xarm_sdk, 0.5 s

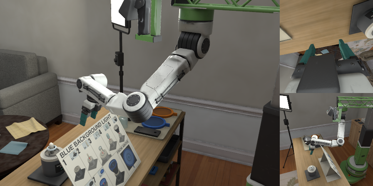R 751 268 983, 28 10 -95, -31 95 1, 82. Base. Camera -285 984 1608, 64 -68 -36, -72 -69 1
arm.set_servo_cartesian([751.0, 268.0, 982.8, 179.4, 17.6, -162.2])
arm.set_gripper_position(739)
base.move(0.0, 0.0, 0.0)

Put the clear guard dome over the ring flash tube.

arm.set_servo_cartesian([776.5, 123.0, 954.6, 181.7, 19.8, -189.8])
base.move(0.0, 0.1, 0.0)
